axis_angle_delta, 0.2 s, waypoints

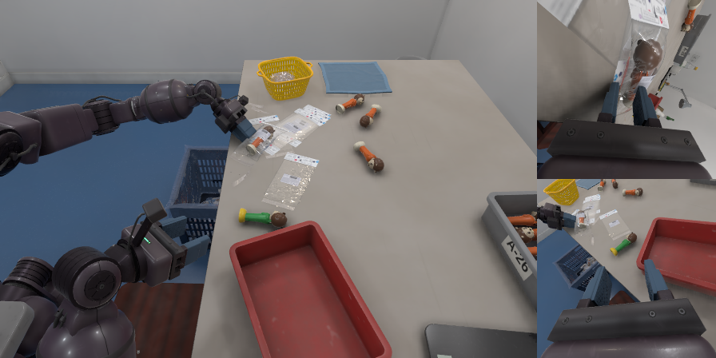R 699 72 167, 60 69 -41, 75 -66 0, 52. L 758 544 28, 69 -44 -57, 48 -31 82, 25. Camera 856 -270 655, -3 71 -71, 100 3 -2

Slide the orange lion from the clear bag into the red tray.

right position: 0.0 0.0 0.0
left position: 0.0 0.0 0.0; gripper: 0.1
